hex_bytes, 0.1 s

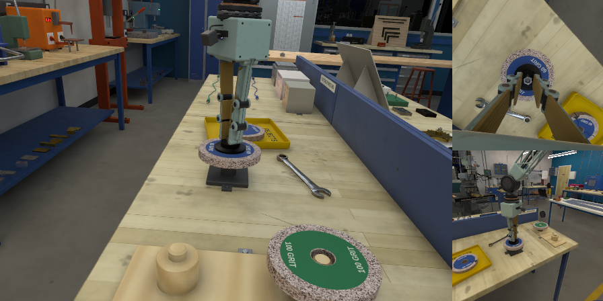R 26 238 698, 0 100 0, -53 0 85, 27. Base. Camera 358, 2 38 92, 100 -6 0

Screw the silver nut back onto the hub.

7FD8008067FF80360ED81800800800
